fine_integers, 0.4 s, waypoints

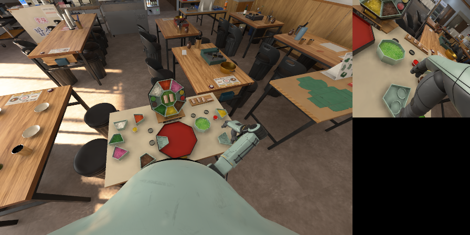R 537 -378 904, 0 0 -100, 98 22 0, 115, tips 19 -11 148, 31 123 150, 8 123 150, -13 48 79. Base. Head 1 53. Camera 106 1 1678, 60 1 -80, 1 -100 0
53657,-37755,90382,-19619,-24522,23,11485,1901,-1098,14782,3055,12317,14990,803,12276,14983,-1313,4827,7936,0,0,0,147,9308

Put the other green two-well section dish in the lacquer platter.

53517,-37772,89080,-19624,-24528,13,11490,1905,-1104,14780,3049,12320,15011,799,12296,14982,-1310,4886,7906,-7,0,-3,147,9308
